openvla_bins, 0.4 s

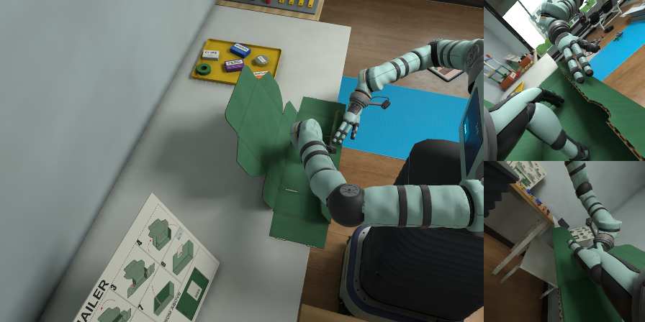R 330 -76 1312, -23 80 56, -54 37 -76, 24, tips 47 87 62, 22 118 85, 8 130 84. L 223 -43 1281, 9 59 80, -23 80 -56, 81, tips 13 7 102, 17 -89 104, 3 -90 105. Base. Camera 1812, 1 -60 -80

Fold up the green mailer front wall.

118 131 136 128 128 128 83 128 128 128 128 128 128 125 129 125 128 128 128 128 128 128 254 128 128 128 128 128 128 128 128 128 128 128 128
